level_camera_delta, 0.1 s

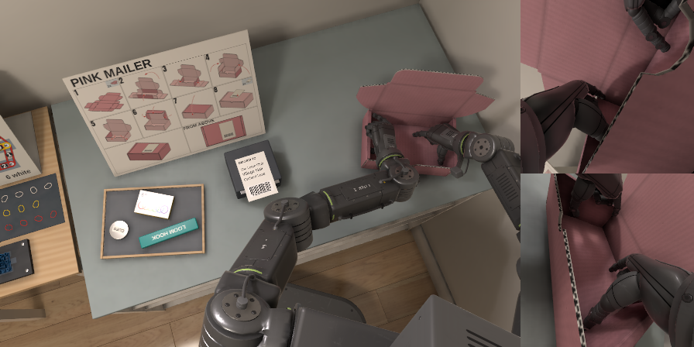R 459 1078 410, -1 100 1, -61 -1 79, 62, tips 15 -11 102, 14 89 104, 5 37 62, -9 33 56, -18 33 50. L 297 1046 438, -34 82 46, -21 41 -89, 50, tips 20 0 104, 13 -88 104, 5 -36 64, -9 -34 54, -18 -33 50. Base. Camera 1888, 0 95 30, 100 0 0

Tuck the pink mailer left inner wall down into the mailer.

R502518496499499499485t496505501i503486503m500500500r500501500l500499500 L509500502501501502503t471502496i500499500m500500499r500500502l500500500 B500500500
